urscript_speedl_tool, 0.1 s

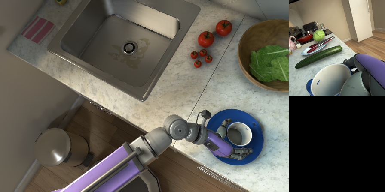R 218 791 102, 75 54 38, 45 0 -89, 93, tips 15 -10 122, 21 104 119, 4 105 123, -13 105 120, -28 101 98. Camera 858, -12 94 31, 99 13 0

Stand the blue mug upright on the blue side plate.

speedl(in_tool([0.016, 0.000, -0.054, 0.00, 0.00, 0.00]), a=5)
rq_move(0)
set_thumb([0.000, 0.000, 0.000])
set_index([0.000, 0.000, 0.000])
set_middle([0.000, 0.000, 0.000])
set_ring([0.000, 0.000, 0.000])
set_little([0.000, 0.000, 0.000])
